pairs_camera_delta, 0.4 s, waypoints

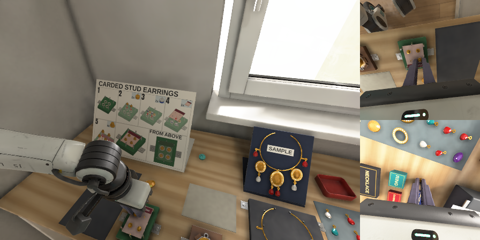R 622 351 367, 0 80 59, 12 -59 80, 7. L -127 259 450, 4 72 69, -96 -17 23, 15. Base. Camera 516, 0 -80 -60

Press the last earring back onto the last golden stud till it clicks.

R: position x=+0 y=-35 z=-26 rotation rx=+0.0 ry=-0.4 rz=+0.0 grip=-6 | L: position x=-14 y=-26 z=-22
